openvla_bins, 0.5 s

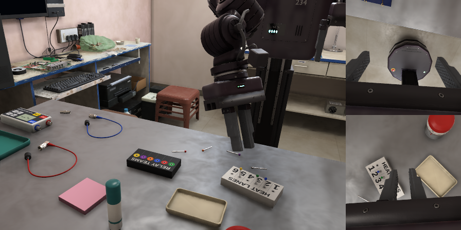R 133 54 527, 18 98 0, -88 16 -44, 18. L 408 -133 654, -3 92 40, -95 -14 26, 110. Camera 391, 3 -92 -40

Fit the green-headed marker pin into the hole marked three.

128 127 127 128 128 128 42 128 128 128 128 128 128 255
